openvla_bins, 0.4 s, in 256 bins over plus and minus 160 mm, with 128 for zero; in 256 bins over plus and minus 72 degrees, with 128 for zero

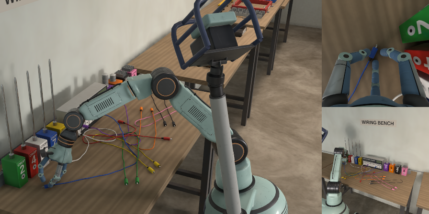R -410 273 1631, -39 91 13, -42 -31 86, 27, tips 0 -22 147, 19 11 146, -18 11 146. Base. Camera 1005, 3 -89 -45

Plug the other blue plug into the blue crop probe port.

128 135 132 128 128 128 27 128 127 128 125 127 128 131 127 128 128 128 128
